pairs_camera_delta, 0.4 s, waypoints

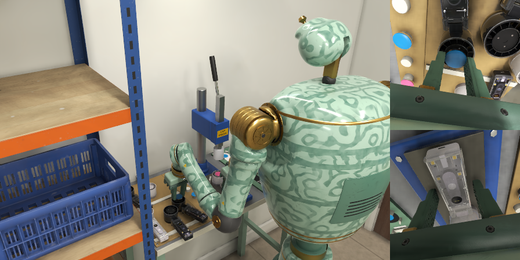R 144 236 1483, -14 76 64, -83 26 -49, 52. L -66 253 1406, -9 80 59, -82 28 -50, 30. Base. Camera 930, 0 -88 -47

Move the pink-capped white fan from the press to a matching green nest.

R: position x=-1 y=+4 z=+3 rotation rx=-0.1 ry=-0.2 rz=+0.1 | L: position x=+0 y=+4 z=+2 rotation rx=+0.1 ry=+0.0 rz=+0.1 grip=-5 | base forward=+0 left=+0 turn_left=+0.0
